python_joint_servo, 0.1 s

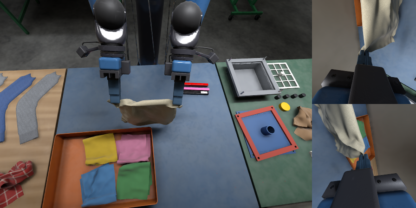R joints -21 12 128 -15 -97 -76, 557 -93 306, 70 -1 -71, 71 0 70, 2. L joints -20 11 129 -14 -96 -88, 555 100 304, 71 0 -71, -69 18 -70, 2. Torso joints 730. Base. Camera 738 10 704, -39 5 -92, 0 100 6
right.servo_j([-0.371, 0.202, 2.239, -0.265, -1.691, -1.330])
right.gripper.move(0.002)
left.servo_j([-0.348, 0.185, 2.252, -0.241, -1.676, -1.532])
left.gripper.move(0.002)
torso.move(0.730)
base.move(0.000, 0.000, 0.000)

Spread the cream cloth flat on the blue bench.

right.servo_j([-0.367, 0.204, 2.229, -0.263, -1.681, -1.330])
right.gripper.move(0.005)
left.servo_j([-0.344, 0.189, 2.240, -0.239, -1.672, -1.534])
left.gripper.move(0.000)
